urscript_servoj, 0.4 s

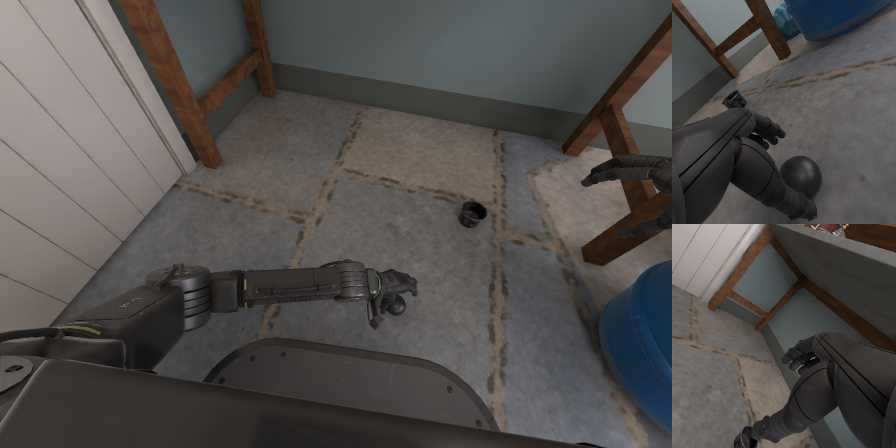R joints 53 108 -58 124 139 -28 -49, 420 -331 417, 31 26 -91, 70 59 41, 70, tips 13 -2 104, 18 80 105, 3 81 105, -10 81 102, -23 81 89. L joints 36 19 -83 91 27 -35 31, 382 -106 53, -7 -21 -97, -60 79 -13, 76, tips 13 5 104, 18 -84 105, 3 -84 105, -11 -84 102, -23 -84 88. Torso joints 66. Base. Head 8 55. Camera 124 9 725, 57 8 -82, 14 -99 0
servoj([0.9225, 1.8864, -1.0072, 2.1710, 2.4257, -0.4897, -0.8562]) # right
rq_move(33) # right
set_thumb([0.013, -0.002, 0.104]) # right
set_index([0.018, 0.080, 0.105]) # right
set_middle([0.003, 0.081, 0.105]) # right
set_ring([-0.010, 0.081, 0.102]) # right
set_little([-0.023, 0.081, 0.089]) # right
servoj([0.6306, 0.3276, -1.4546, 1.5873, 0.4694, -0.6130, 0.5434]) # left
rq_move(13) # left
set_thumb([0.013, 0.005, 0.104]) # left
set_index([0.018, -0.084, 0.105]) # left
set_middle([0.003, -0.084, 0.105]) # left
set_ring([-0.011, -0.084, 0.102]) # left
set_little([-0.023, -0.084, 0.088]) # left
set_torso([0.066])
set_base([0.000, 0.000, 0.0000])
set_head([0.1401, 0.9598])

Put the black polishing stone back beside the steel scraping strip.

set_index([0.018, 0.081, 0.105]) # right
set_ring([-0.010, 0.082, 0.102]) # right
set_little([-0.023, 0.081, 0.090]) # right
servoj([0.6307, 0.5037, -1.3608, 1.8603, 0.4066, -0.7328, 0.6116]) # left
rq_move(0) # left
set_thumb([0.013, 0.009, 0.104]) # left
set_index([0.018, -0.087, 0.105]) # left
set_middle([0.003, -0.088, 0.105]) # left
set_ring([-0.011, -0.088, 0.102]) # left
set_little([-0.023, -0.087, 0.086]) # left
set_head([0.1390, 0.9591])
